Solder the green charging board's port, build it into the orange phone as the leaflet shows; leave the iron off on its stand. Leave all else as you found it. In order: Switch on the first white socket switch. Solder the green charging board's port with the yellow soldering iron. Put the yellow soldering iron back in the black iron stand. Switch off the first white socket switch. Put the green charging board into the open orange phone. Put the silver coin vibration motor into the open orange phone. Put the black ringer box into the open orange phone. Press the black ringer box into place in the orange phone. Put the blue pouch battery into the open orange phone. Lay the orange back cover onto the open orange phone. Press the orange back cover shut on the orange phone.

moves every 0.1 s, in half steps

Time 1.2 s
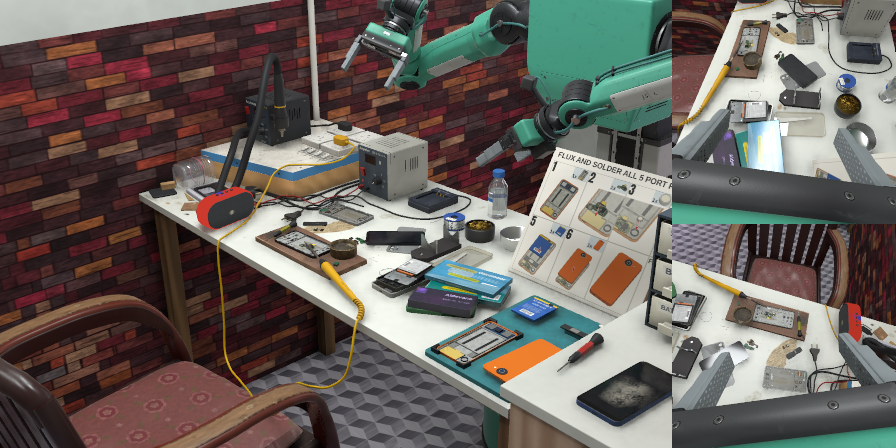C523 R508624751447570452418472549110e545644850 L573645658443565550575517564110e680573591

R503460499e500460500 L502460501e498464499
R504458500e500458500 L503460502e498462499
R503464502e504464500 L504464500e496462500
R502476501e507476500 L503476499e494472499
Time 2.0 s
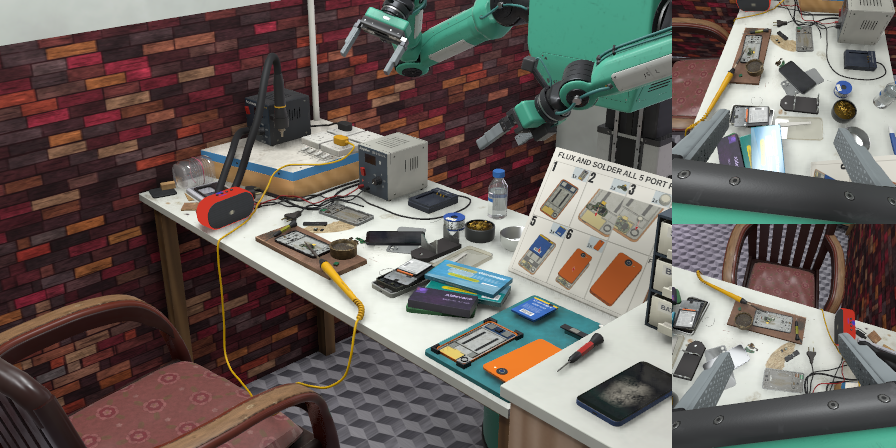C523 R508616751447570452418472549110e546635850 L573636658443565550575517564110e680563591

hold
L503498502 B500498499
B502490494
B504477486
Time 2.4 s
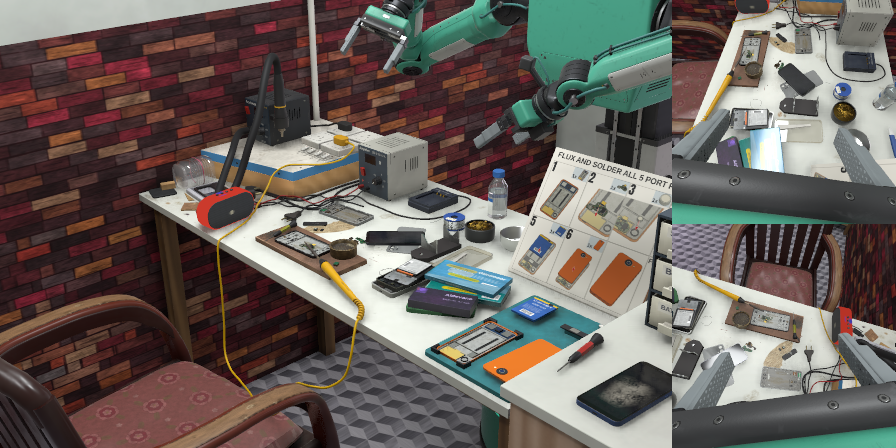C523 R507615754446570453418471550110e546635852 L571636660443564551576517563110e677562592

B505464477
B506453471
B508446466
B508443464
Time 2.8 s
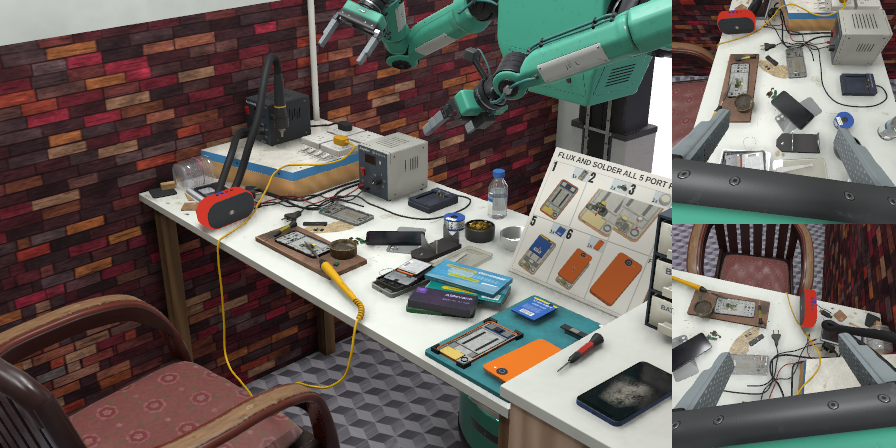C523 R492616785442570458423472558110e541635875 L546636686449565556582517555110e649562605

B508444465
B507449468
R506496497 B506457473
B504468480
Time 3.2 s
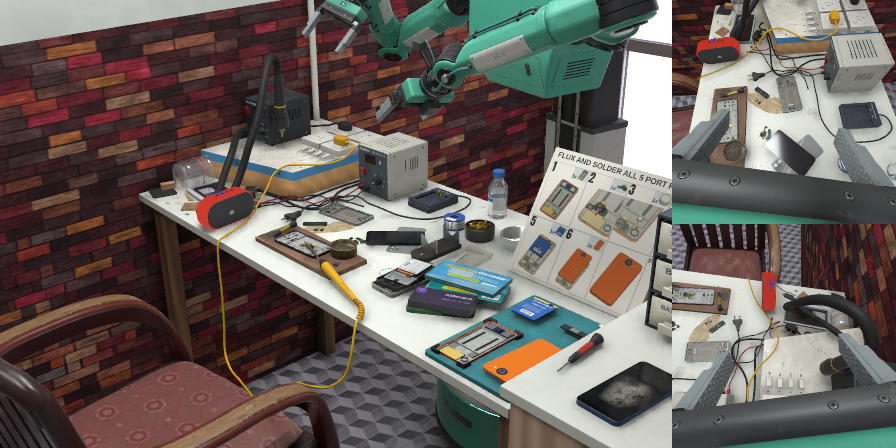C523 R480616815439570463429472565110e538635902 L526636711454565560586517547110e619562622

B503482488
hold
hold
hold
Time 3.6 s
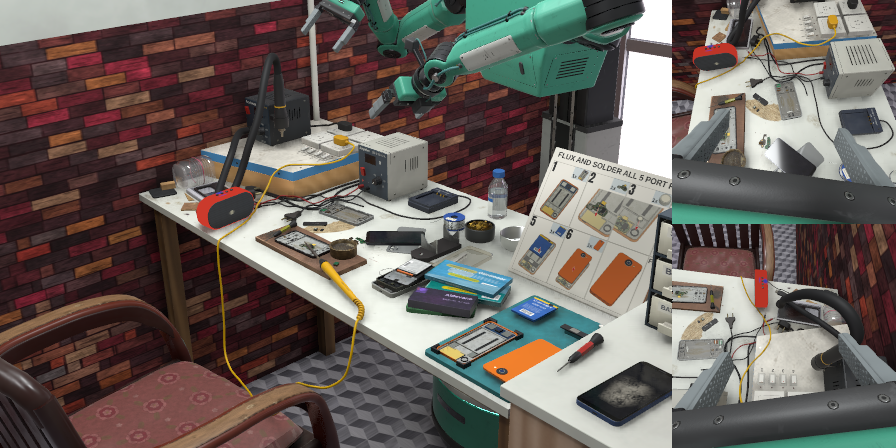C523 R480615818438570464430471565110e537634908 L524636713455565561587517546110e614563626

hold
hold
hold
hold
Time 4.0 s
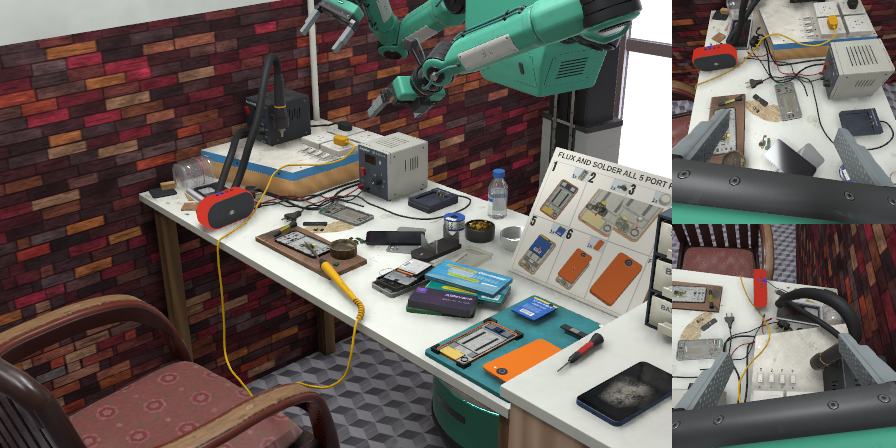C523 R479616819438570464430472565110e538635908 L523636715455565561587517546110e613562626

hold
hold
R503498499
R500500496
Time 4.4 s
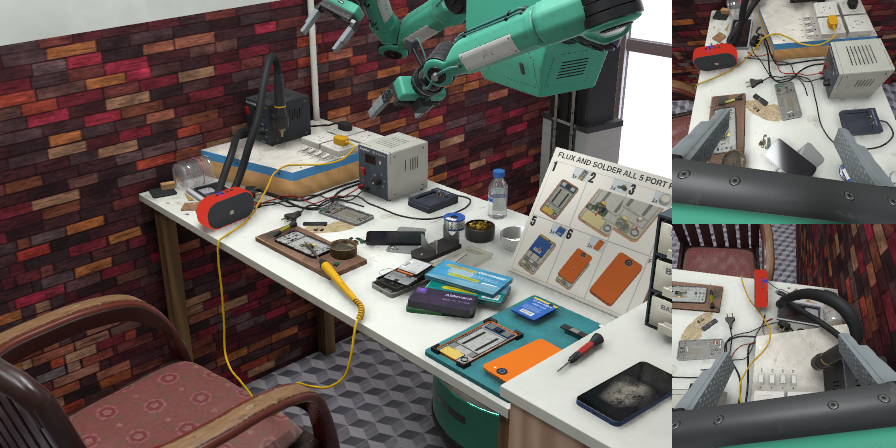C523 R480616818438570464430472565110e538635908 L524636714455565561587517546110e613562626

R500502488498498499500
R501504482
R501508475499498497500
R499510469498498496500
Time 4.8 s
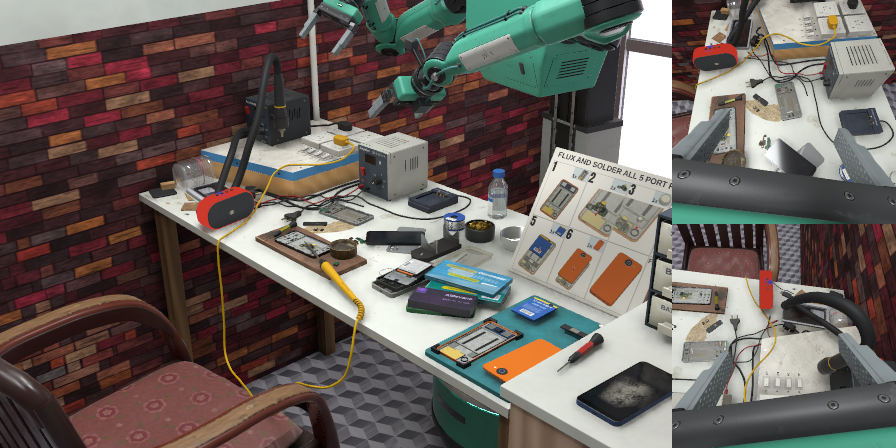C523 R479617814440570462428473565110e535632907 L524636714455565561587517546110e613562626

R500512465496498495500e479480497
R501516463496498495500e478474498
R501520463498498496500e477472500
R502524464499500495500e475472499
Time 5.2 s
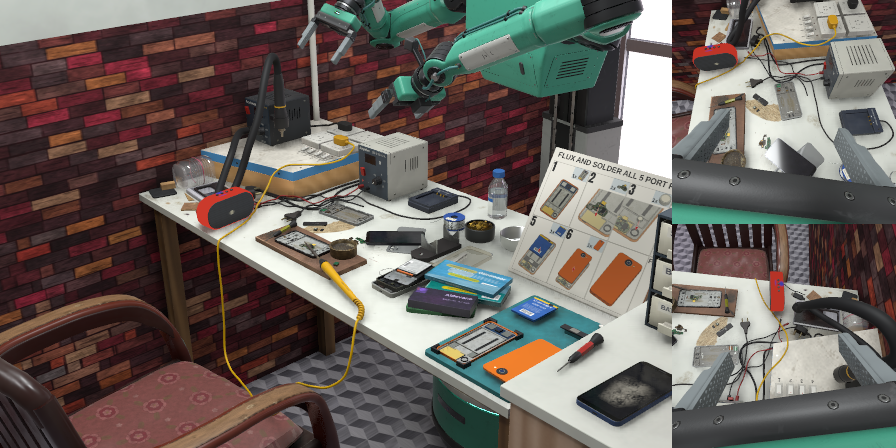C523 R478622805443572460427477565110e530627907 L524636714455565561587517546110e613562626

R504528465497500494500e478468498
R502532469498500492500e479466500
R504538474498502492500e483466502
R504542481498504492500e486460504
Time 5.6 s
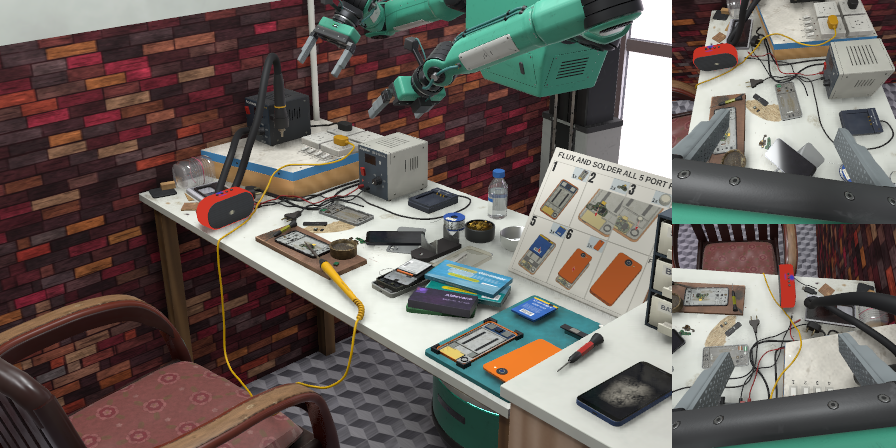C523 R478630799447575460427483566110e526619907 L524636714455565561587517546110e613562626

R504544486499506490500e485460505
R504546493502506489500e486460504
R503550502502508489500e491462507
R503552511499510490500e499462509
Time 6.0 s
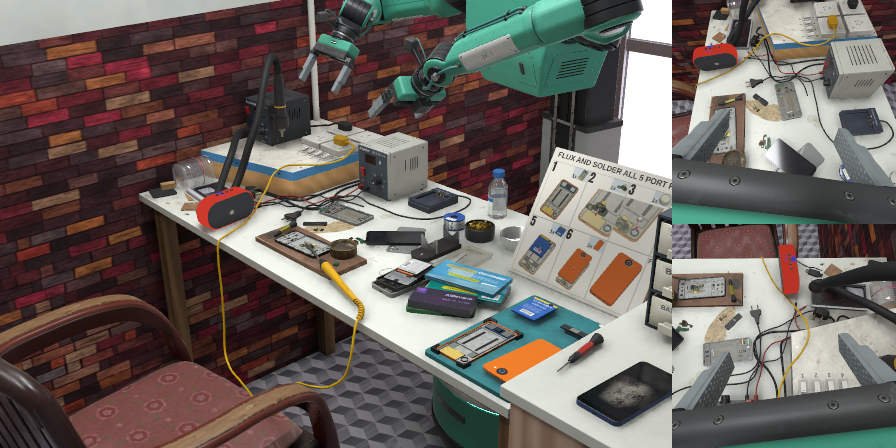C523 R478642798450579464430488570110e523610908 L524636714455565561587517546110e613562626

R504550516499512490500e501464510
R506550522501512491500e502468508
R505548526501512491500e506470510
R505546531500514488500e507472509
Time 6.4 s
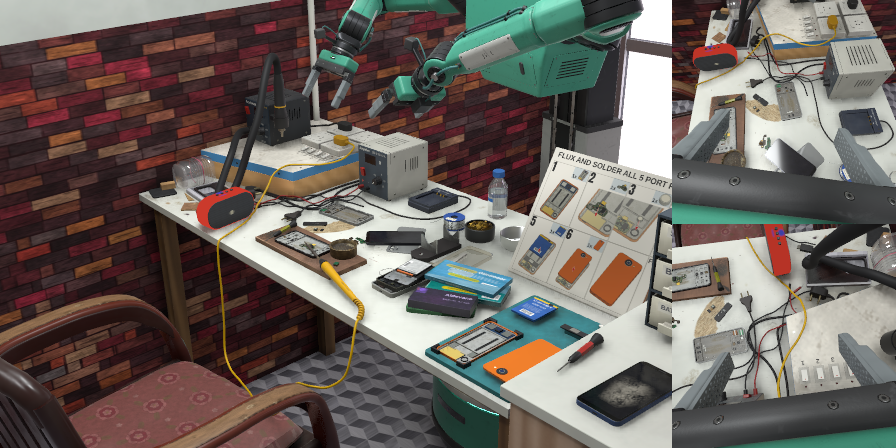C523 R479653803453582468436493577110e524602911 L524636714455565561587517546110e613562626

R507542532499514490500e510478511
R507540532500512493500e509482508
R507536532500512493500e509484508
R509530528500510493500e509488508
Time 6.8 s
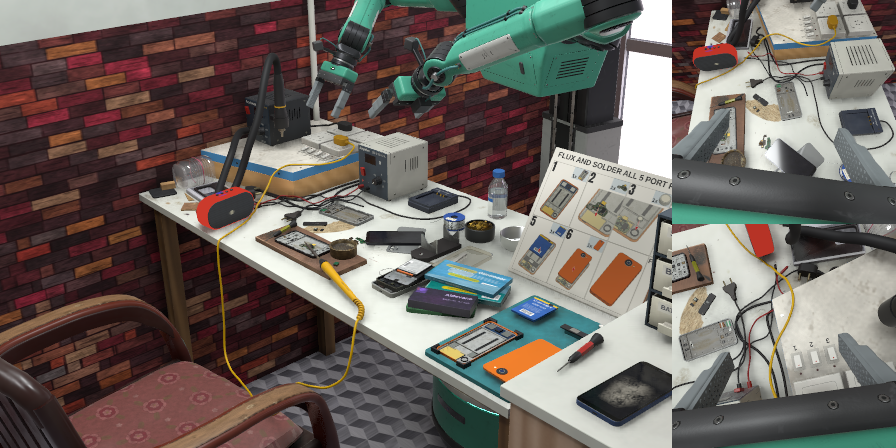C523 R480662811455585472444498583110e527597913 L524636714455565561587517546110e613562626

R509526524500510493500e507490509
R507520520500508496500
R505512515499506497500
R507510511499504497500
